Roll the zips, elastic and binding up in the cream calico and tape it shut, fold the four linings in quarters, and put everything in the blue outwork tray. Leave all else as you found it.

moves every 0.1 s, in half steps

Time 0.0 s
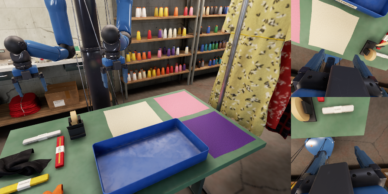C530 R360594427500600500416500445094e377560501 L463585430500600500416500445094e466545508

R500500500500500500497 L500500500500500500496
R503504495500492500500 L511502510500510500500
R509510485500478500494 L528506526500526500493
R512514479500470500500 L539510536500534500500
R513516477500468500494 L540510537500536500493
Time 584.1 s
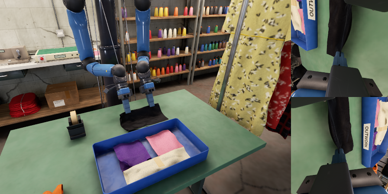C530 R475628430522584451535446423002e403584512 L508628446523585452464553577002e495584554

R489524524491498495500 L489524522490502497500
R490522520491498495500 L490522520492502498500
R492518520491500495500 L490518520491500495500
R492516519493500496500 L492516519491500495500
R493512515493500496500 L493512517492500498500
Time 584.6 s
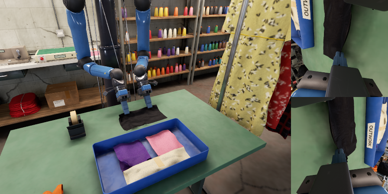C530 R473634436526579445533439428002e395585519 L505634451526579444467561572002e495585564

R494510513492500498500 L494510513494500498500
R495508509494500498500 L495508509495500496500
hold
hold
hold
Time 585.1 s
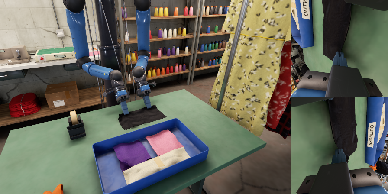C530 R472636438528576442532435431002e392584521 L504635453527576442468564570002e496585567

hold
hold
R501500498
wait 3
R500496500500500500510 L502498499502500501510
R501494498502500501500 L502496499
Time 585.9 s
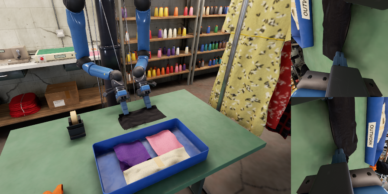C530 R472635438527576442532436431002e393584521 L505635453527577442468564570002e496585567

L501494498
R502496499502500501516 L501494498501500502516
R502494501 L501494498
R500494500502500501506 L500496500502500501506
R498496499503500503500 L500496500
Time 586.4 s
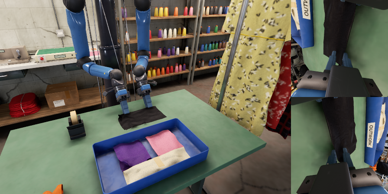C530 R472634437527578443533437429024e393585520 L505634453526578443467563571024e495585566

R500496500 L500494500504500501500
R498496506506500502500 L496496505508500502500
R495496511510500503500 L495498511509500505500
R493498515511500505500 L493498515511500505500
R492498519511500505503 L492498519511500505503
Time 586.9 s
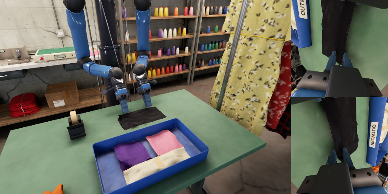C530 R471634439524582449535443425024e394585520 L504633455524583449466556575024e495585565

R492496519511500505500 L490498520511500505500
R490496518511500505500 L492496519511500505500
R493494515513500506500 L493492515513500506500
R495490511517500507500 L494490513517498507500
R495484509517500507500 L495486511517500507500
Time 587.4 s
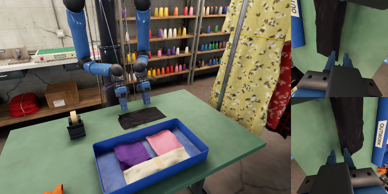C530 R469632444519589459538455419027e396585518 L502632460519589459462545581027e495585563

R495480511516500509503 L495480509517500507503
R497476511516500509500 L495474509517500507500
R496474507517500507500 L495474509517500507500
R496484505 L498484506
R499494502
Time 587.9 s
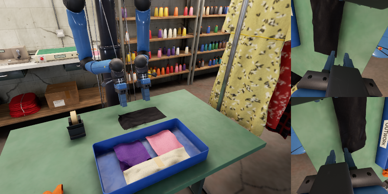C530 R468626446514595471540468414030e400585514 L501626462514595472460531586030e495584557

L500498500
hold
hold
hold
L501502498
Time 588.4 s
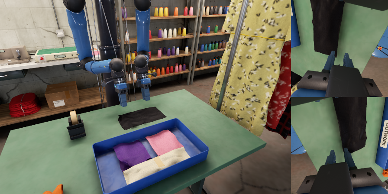C530 R468626446514595471540468414030e400585514 L501626462514595472460531586030e495584557

hold
hold
hold
R504498495504514499505 L523488501498486506500
R507496490509528497510 L544478501497472510500
R512494489512532495500 L552476501497468510500
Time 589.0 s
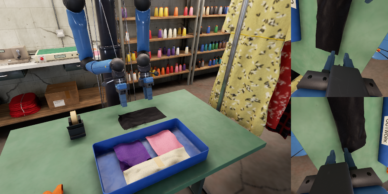C530 R469626445512596473531471409031e403584512 L505624462513595472450531581030e495584556

R511496491512532495514 L550476501495470509500
R513496491510532495500 L546476501495468509500
R512498495510532495504 L542476498496470507500
R512500495509532497500 L541476496496476505500
R512502495509532498504 L539474495496484505500
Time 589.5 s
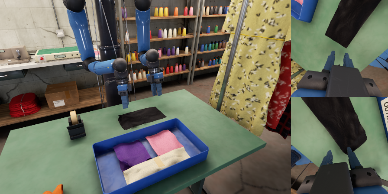C530 R472625443509598480500480402049e408583507 L518617461513595472428529563030e497584553

R514500494507530498500 L537474495497488503500
R516502496507530498504 L538474493497488503500
R517502499507530498500 L536474492495486503500
R517504499506530500504 L536474492495486503500
R517504499508530500500 L533474493498488501500
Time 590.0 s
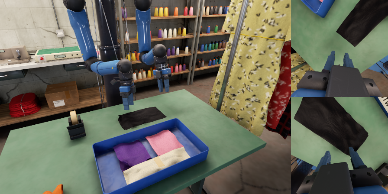C530 R476626442505599485471487405061e414582503 L528610459513594470420528552030e499584549

R519504499509530498504 L531476493498488501500
R521504500507530498500 L530478492495486503500
R519506499507530498503 L527478494495486503500
R518506501507532498500 L525482495497488503500
R518506501507532498504 L522484496497488503500
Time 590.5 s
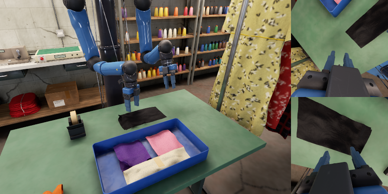C530 R482628442503600491444494417068e419580498 L536604457515594468413528541030e502583544

R518506503507530498500 L520486498497490503500
R516508503507528498503 L517488499498494501500
R516510503506528500500 L515488500498496499500
R515512505506526502503 L515488500498494501500
R515514505504524501500 L513490500498494501500
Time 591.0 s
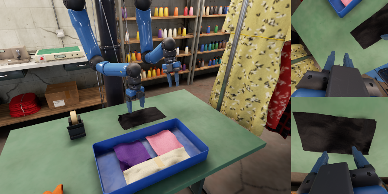C530 R486631443501600496424499435078e424578495 L541601457515593467410527534030e504582542

R513516504504524501500 L513492500498494501500
R511516503504524501500 L511492499
R508516502504522499500 L506494500499496502500
R504516501502512499500
R501514498500504500503
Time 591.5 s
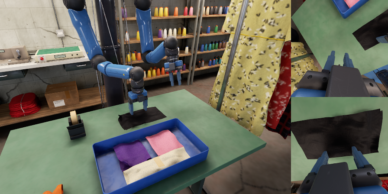C530 R489635443500600500413500452078e426577494 L543599457515593466408526530030e505582541

R500512500 L500498500
R500510500
R500510500
R500510500500500500497
hold
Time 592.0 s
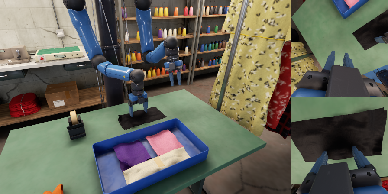C530 R489638443500600500412500452081e427577493 L543599457515593466408526530030e505582541

hold
R500504500500500500496
R500504500500500500509
hold
hold
hold
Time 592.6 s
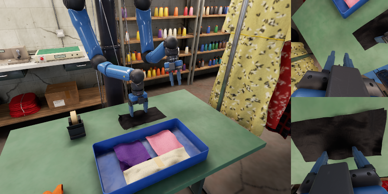C530 R489638443500600499412500452080e427577493 L543599457515593466408526530030e505582541

hold
hold
R498504501500500500495
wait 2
L500500500
hold
R500504500502500501495
hold
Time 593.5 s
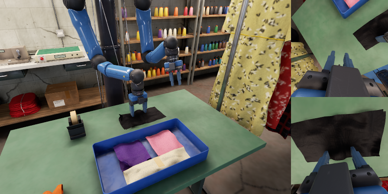C530 R489638443500600500412500452070e427577493 L543599457515593466408526530030e505582541

R498504499500500500495
hold
R499504502500500500495
hold
R498504501500498500495
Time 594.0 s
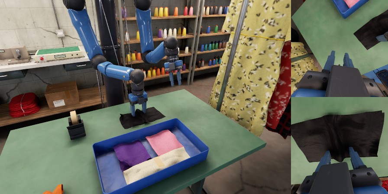C530 R489638443500600500412500452060e427577493 L543599457515593466408526530030e505582541

hold
R500504500500500500497
hold
hold
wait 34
R499504502500500500495
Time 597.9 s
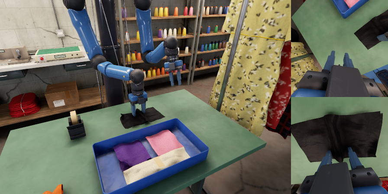C530 R489638443500600499412500452052e427577493 L543599457515593466408526530030e505582541

hold
R498504499500500500495
R498504499500500500495
R499504502500500500495
R499504502502500501495
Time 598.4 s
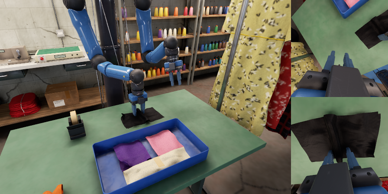C530 R489638443500600499412500452040e427577494 L543599457515593466408526530030e505582541

R499504502502500501495
R498504499500500500495
R498504499500500500495
R499504502500500500495
R499504502500500500495
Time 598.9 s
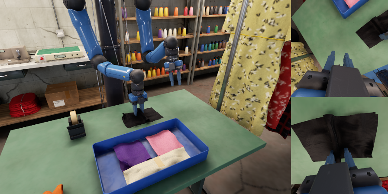C530 R489638443500600500412500452028e427577493 L543599457515593466408526530030e505582541

R500504500500500500495
R498504499
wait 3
R501500498
R504496495500500500497
R505496489
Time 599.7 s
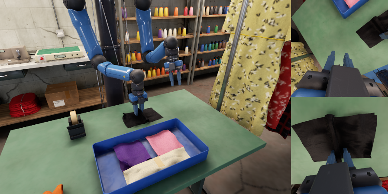C530 R489638443500600500412500452026e427576493 L543599457515593466408526530030e505582541

R508496486500500500495
R509498484
R510498482
R512498481500500500497
R512498483500500500495
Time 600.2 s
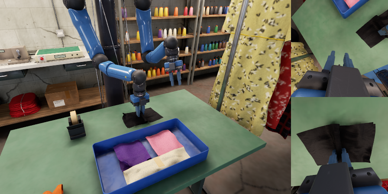C530 R492637438500600500412500452018e431574489 L543599457515593466408526530030e505582541

R509498484
R508500486
R507500490
R505500491
hold
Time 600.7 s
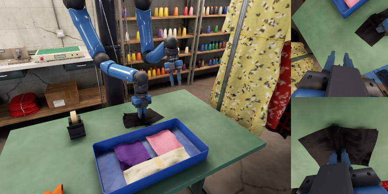C530 R494637434500600500412500452016e434571486 L543599457515593466408526530030e505582541

hold
R499500502500500500495
hold
hold
R500498500
hold
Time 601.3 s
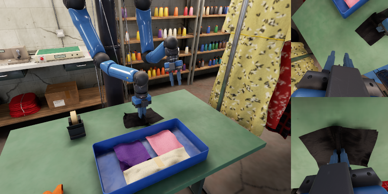C530 R494637434500600500412500452011e434571486 L543599457515593466408526530030e505582541

R500500500500500500497
hold
R500500500500500500497
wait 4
R500500500500500500521
hold
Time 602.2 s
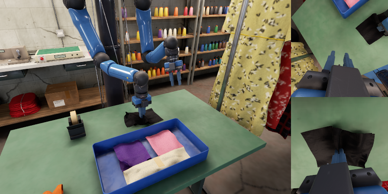C530 R494637434500600500412500452003e434571486 L543599457515593466408526530030e505582541

hold
hold
hold
hold
R503498497
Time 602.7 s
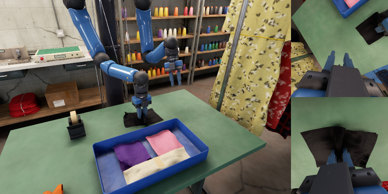C530 R494637434500600500412500452024e434571486 L543599457515593466408526530030e505582541

R507498490
R509498484
R507500483
R507500485
R508498488
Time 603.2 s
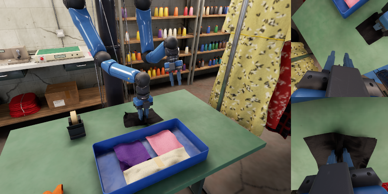C530 R497637430500600500412500452024e437568483 L543599457515593466408526530030e505582541

R507500492
R504500493
R501500496
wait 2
R500500500500500500495
hold
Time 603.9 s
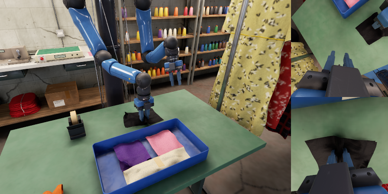C530 R498637429500600500412500452024e438567481 L543599457515593466408526530030e505582541

hold
hold
hold
R500498500500498500495
hold
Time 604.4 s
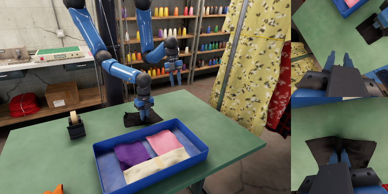C530 R498637429500600500413500451014e438567481 L543599457515593466408526530030e505582541

R500500500500500500496
hold
R499500502500500500497
hold
R500500500500500500497
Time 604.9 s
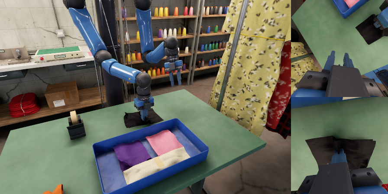C530 R498637429500600500413500451003e438567481 L543599457515593466408526530030e505582541

hold
hold
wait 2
R500494500498502499504
R500490500
R500488500
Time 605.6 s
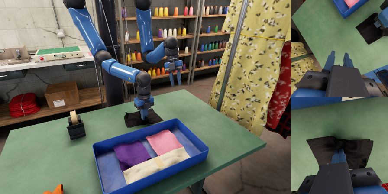C530 R498636429500600499412500452003e438567482 L543599457515593466408526530030e505582541

R500488500
R500486500498502499500
R501482498
R501482498498502499500
R502480499499502498500
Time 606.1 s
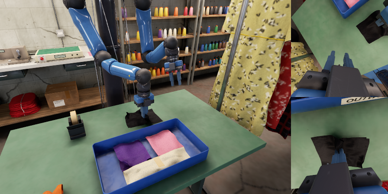C530 R498632428501600498412500453003e437568482 L543599457515593466408526530030e505582541

R502478499497502497500
R501474496
R501474498498500499500
R502474499498502499500
R502484499
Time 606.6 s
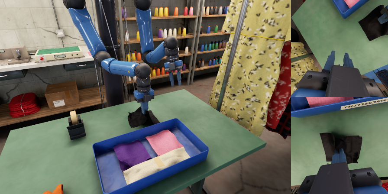C530 R498626428502600496411500455003e437568483 L543599457515593466408526530030e505582541

hold
hold
hold
R502486501499500498500
R504470499497500495500
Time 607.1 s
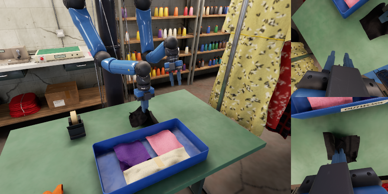C530 R499623428504600495411501455003e437569483 L543599457515593466408526530030e505582541

R506464500499502496500
R507462498499502496500
R509460497500502494500
R514458496500502494500
R518452495501502490500
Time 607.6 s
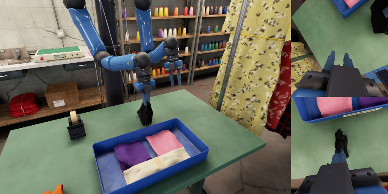C530 R502612427509599494410506457003e437568482 L543599457515593466408526530030e505582541

R521444494502502488500
R524440489502502486500
R529440486502502486500
R532448485502502486500
R532458485502502486500
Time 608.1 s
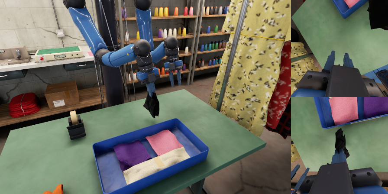C530 R509597423522597496411518459003e440564478 L543599457515593466408526530030e505582541

R529472486505500485500
R527482485507500485500
R527486485508500486500
R527488485508500486500
R528490483506500487500
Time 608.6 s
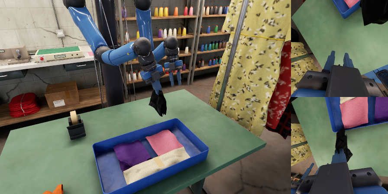C530 R517592419535594502414533460003e442559473 L543599457515593466408526530030e505582541

R526494485506498487500
R516496490
hold
hold
hold
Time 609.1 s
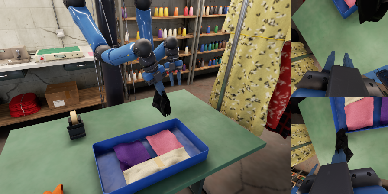C530 R520592417539592504416537460003e443557470 L543599457515593466408526530030e505582541

hold
hold
hold
hold
hold
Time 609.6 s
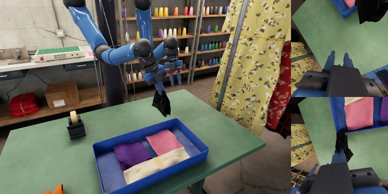C530 R520592417539592504416537460003e443557470 L543599457515593466408526530030e505582541

hold
hold
hold
hold
hold
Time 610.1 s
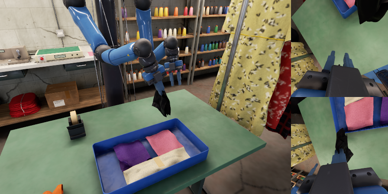C530 R520592417539592504416537460003e443557470 L543599457515593466408526530030e505582541

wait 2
B502500500
B507500500
B513500500
B519500500
B523500500
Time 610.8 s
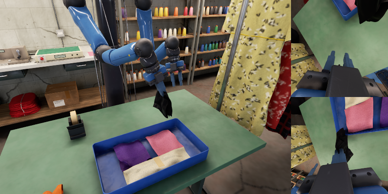C530 R522591413539592504416537460003e445557466 L545599453516593466408526530030e507582537

B527500500
B529500501
B531499501
B532499500
B531500500
